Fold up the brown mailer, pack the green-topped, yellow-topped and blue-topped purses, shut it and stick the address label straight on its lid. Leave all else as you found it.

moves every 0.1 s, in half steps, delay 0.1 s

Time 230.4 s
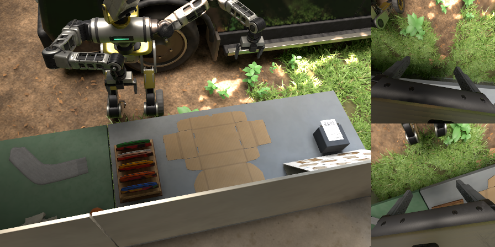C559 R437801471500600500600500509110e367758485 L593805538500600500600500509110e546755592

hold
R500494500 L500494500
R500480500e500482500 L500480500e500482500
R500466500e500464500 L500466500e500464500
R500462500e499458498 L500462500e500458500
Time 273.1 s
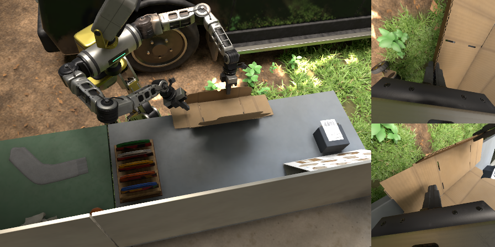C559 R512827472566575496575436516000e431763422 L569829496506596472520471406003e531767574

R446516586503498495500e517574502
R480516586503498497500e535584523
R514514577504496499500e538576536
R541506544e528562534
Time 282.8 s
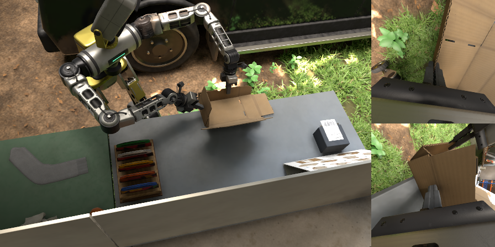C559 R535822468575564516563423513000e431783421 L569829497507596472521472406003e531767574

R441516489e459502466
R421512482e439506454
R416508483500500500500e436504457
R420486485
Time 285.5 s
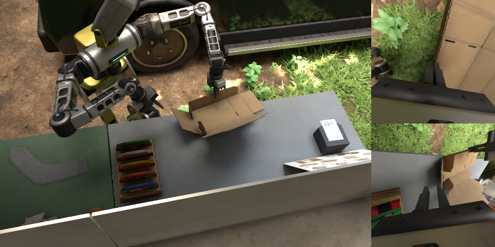C559 R482801450560580501566450555020e392761405 L552829489513596475544472415003e531765574

R501500494481468508505 L434508466501474502500
R506504498484468508500e507492502 L434508466501472502500
R507506496484466508500 L432510465501472502500
R506504495482466507500 L432510465501474502500
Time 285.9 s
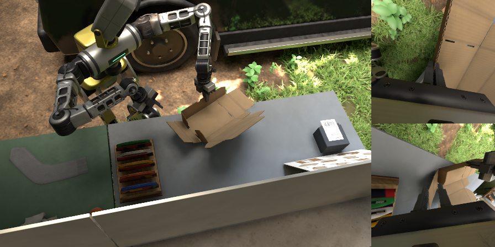C559 R482801448554584503553463576025e393759405 L539828482519596478561471426003e531760566

R506504495482466507500 L431510463503474503500
R506504495482466507500 L431510461502474506500
R506504495482468507504 L433510459501474504500
R506504498484468508500 L432512458499474506500e486488423
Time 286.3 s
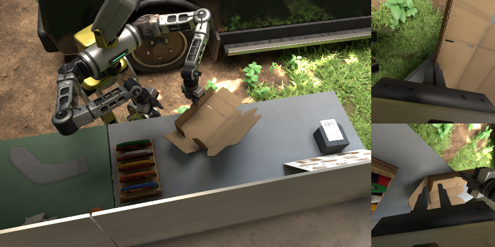C559 R483802447549587505533476592025e395759406 L525828474524596483575471440003e531757552

R505504496484466508500 L436512460499476506500
R506504495482466507500 L458512475499484506500
R506504495482466507500
R507504496482468507500
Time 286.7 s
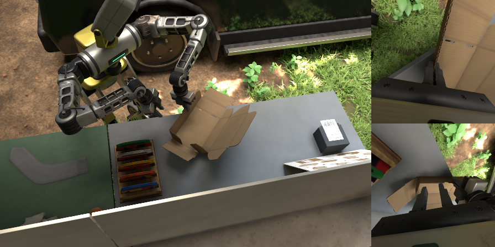C559 R484803447542591505506492599029e400758407 L515828468526595486583470452003e528754539

R506504495482468507505e516490507
R505504493482466507500
R505502493484466508500
R506504495484468508500
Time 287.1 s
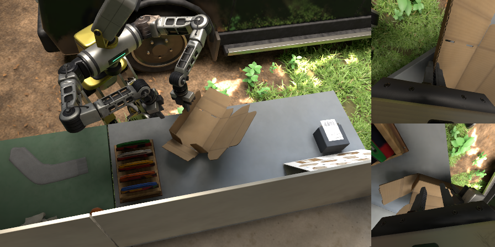C559 R485804445536593503481504598034e403757408 L515828468526596486583470452003e528754539

R506504495482468507500
R505504493482466507500
R508502494482466507504
R508502494482466507500
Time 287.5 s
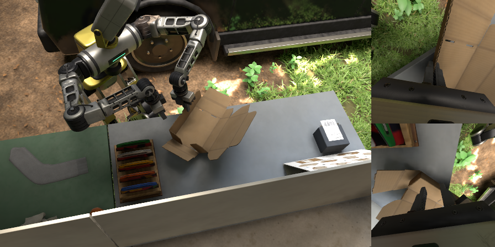C559 R487804444531595499457515589035e407757410 L515828468526596486583470452003e528754539

R506504495482466507500
R505504493482468507500
R506504492482468507500e517488512
R506502492484468508500
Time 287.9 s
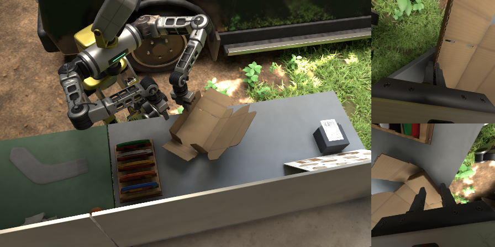C559 R488805443527596493435523572038e410755411 L515828468526595486583470452003e528754539

R508502494484466508506
R508502494482466507500
R509510495484470506500
R528538506490482503500
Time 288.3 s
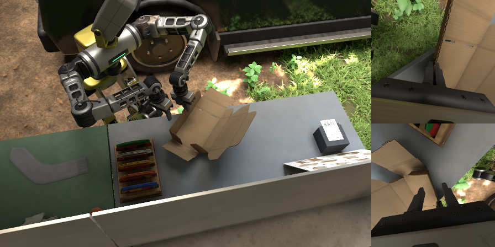C559 R489806442524596487418527551044e413755413 L515828468526596486583470452003e528754539

R548570515
R550580513
R539576507500500500500e538534515
R527568498e522528508
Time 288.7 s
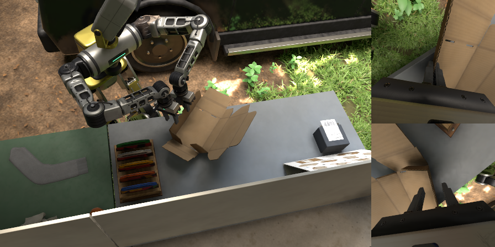C559 R498819444524596486417527548044e421760416 L515828468526596486583470452003e528754539

R518560493
R511538494
hold
hold
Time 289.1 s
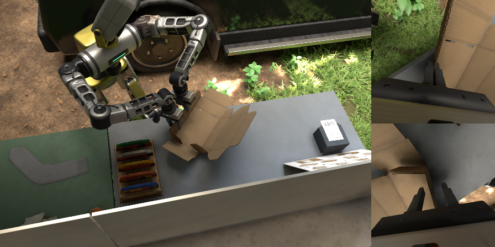C559 R501830443524596486417527548044e425766417 L515828468526596486583470452003e528754539

R500500500500500500460
R500500500500500500460
R500500500500500500461
hold
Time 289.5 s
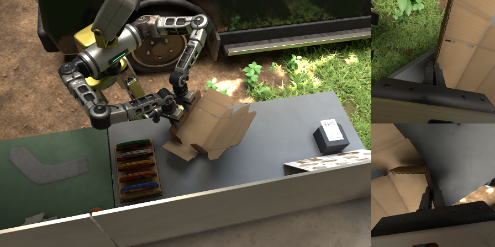C559 R501829443524596486417528548003e425766417 L515828468526596486583471452003e528754539

L497512500501500504500
hold
hold
hold
L500500500500500500500
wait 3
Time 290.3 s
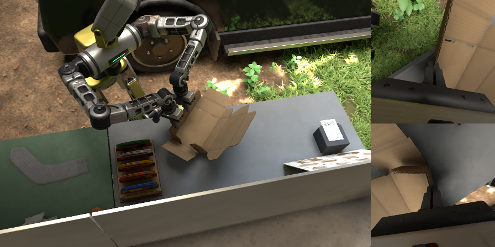C559 R501829443524596486417528548003e425766417 L515828468525596486583471452002e528754539

L502502499500500500530
hold
hold
hold
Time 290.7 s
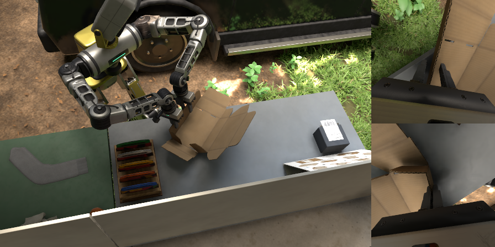C559 R501829443524596486417528548003e425766417 L515829467525596486583471452032e528754539

L497486505500500503500
L491454520498498504500
L491438533495492507500
L500458538492484512500
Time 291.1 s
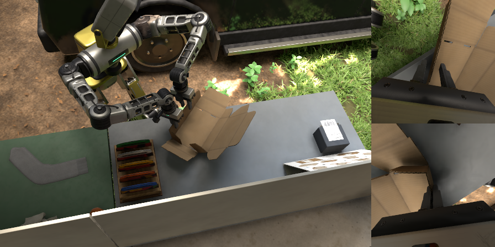C559 R501829443524596486417528548003e425766417 L514821471523596485585473454032e528751545

L509482536488476517500
L514494535487472521500
L514496535487470521494
L514496535487470521500
